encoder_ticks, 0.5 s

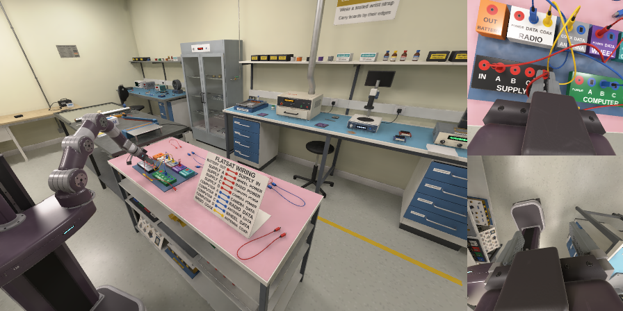R joints 19 -8 22 122 0 44 -19, 308 -272 217, 0 0 -100, 0 -100 0, 94. L joints 108 47 8 92 -103 -23 69, -29 728 85, 22 52 -82, 92 -38 0, 12. Torso joints 744. Base. Camera 978 -208 773, -32 82 -47, 94 34 -3
2263,1955,2300,3433,2048,2553,1833,94,3279,2584,2139,3092,870,1791,2837,12,744,0,0,2048

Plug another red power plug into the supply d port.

2263,1954,2300,3433,2048,2553,1833,94,3277,2585,2144,3090,880,1793,2828,0,744,0,0,2048
